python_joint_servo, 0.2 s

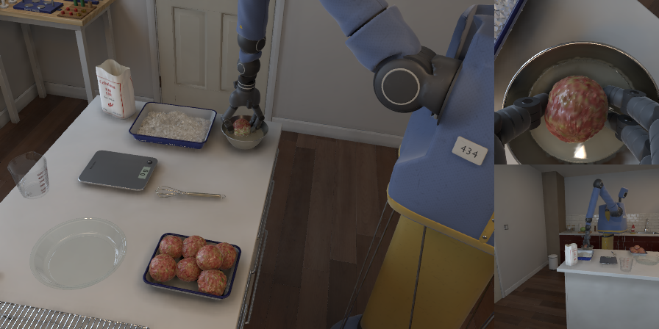R joints 5 128 -111 124 9 0 -67, -89 -787 955, -5 -8 -100, -82 57 0, 56, tips 0 -40 176, 15 39 178, -15 38 178. Torso joints 806. Base. Camera 1088 -60 1890, -67 -40 -62, -55 83 6
arm.servo_j([0.095, 2.236, -1.940, 2.156, 0.163, -0.002, -1.172])
arm.gripper.move(0.056)
arm.move_thumb(0.000, -0.040, 0.176)
arm.move_index(0.015, 0.039, 0.178)
arm.move_middle(-0.015, 0.038, 0.178)
torso.move(0.806)
base.move(0.000, 0.000, 0.000)

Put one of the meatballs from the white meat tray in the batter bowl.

arm.servo_j([0.178, 2.209, -2.055, 2.016, 0.294, 0.347, -1.185])
arm.gripper.move(0.041)
arm.move_thumb(0.000, -0.036, 0.175)
arm.move_index(0.015, 0.037, 0.177)
arm.move_middle(-0.015, 0.035, 0.177)
